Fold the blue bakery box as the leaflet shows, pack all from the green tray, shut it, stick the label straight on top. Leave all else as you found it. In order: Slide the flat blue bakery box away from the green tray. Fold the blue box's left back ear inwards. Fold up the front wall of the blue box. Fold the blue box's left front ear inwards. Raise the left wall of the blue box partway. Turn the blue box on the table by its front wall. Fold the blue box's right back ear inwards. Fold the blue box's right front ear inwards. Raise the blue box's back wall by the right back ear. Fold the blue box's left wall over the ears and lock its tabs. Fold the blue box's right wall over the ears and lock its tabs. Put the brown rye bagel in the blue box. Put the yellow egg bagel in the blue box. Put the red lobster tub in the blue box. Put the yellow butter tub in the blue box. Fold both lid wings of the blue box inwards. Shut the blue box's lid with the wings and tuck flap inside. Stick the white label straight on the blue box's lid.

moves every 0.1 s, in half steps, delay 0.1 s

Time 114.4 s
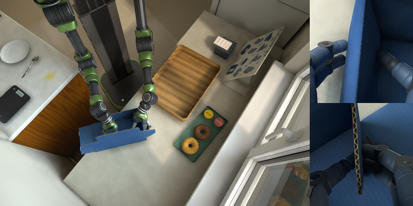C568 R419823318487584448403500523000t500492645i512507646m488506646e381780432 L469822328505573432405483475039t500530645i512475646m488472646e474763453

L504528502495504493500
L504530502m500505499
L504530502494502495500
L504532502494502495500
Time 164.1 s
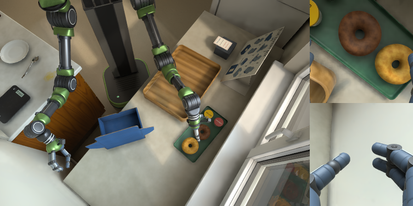C568 R374771271541524412460418459030t500476646i512522647m488522646e356774393 L555799329535593495486500401126t500575646i512426647m488426647e503769426

R501530502e500540494 L499530502e502538494
hold
hold
hold
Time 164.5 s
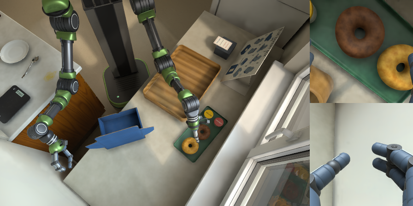C568 R374777271541524412460418459030t500476646i512522647m488522646e356781392 L555805329535593495486500401126t500575646i512426647m488426647e503776426

L501500504
hold
hold
L517528505t500498500i500502500m500502500
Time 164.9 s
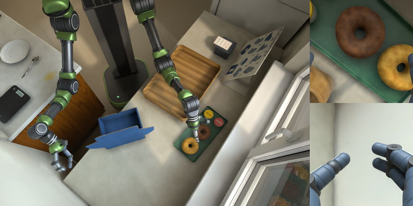C568 R374777271541524412460418459030t500476646i512522647m488522646e356782392 L555805329535593495486500401126t500575646i512426647m488426647e503776426

L531556507500498500500t500497501i500502501m500502501
L537574509t500497500i500503500m500503500
L534572506500498500500t500498500i500501500m500501500
L528564504t500495502i500504501m500504501
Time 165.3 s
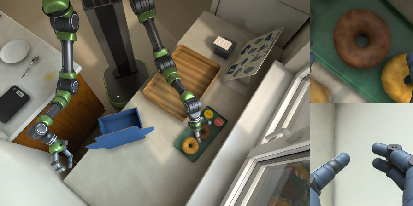C568 R374777271541524412460418459030t500476646i512522647m488522646e356782392 L559814329535593495487500401126t500572646i512429647m488429647e505777427

L522556502t500500499i500499500m500499500
L514538502t500497501i500502501m500502501
Lt500500499i500501499m500501499
Li500501500m500501500
